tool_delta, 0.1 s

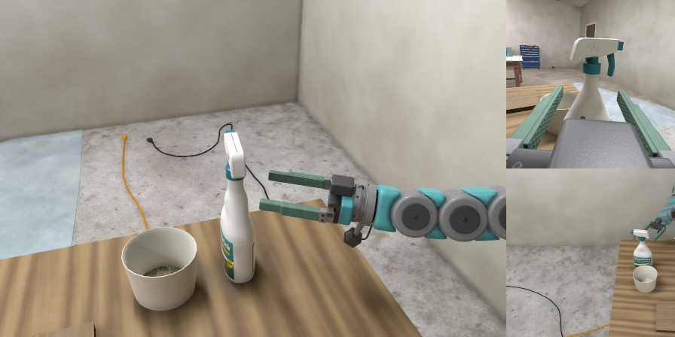R 29 466 669, -98 -5 20, 20 2 98, 80. Camera 1483, 0 53 85, 100 0 0

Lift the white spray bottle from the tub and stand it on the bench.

R500500478500499500500
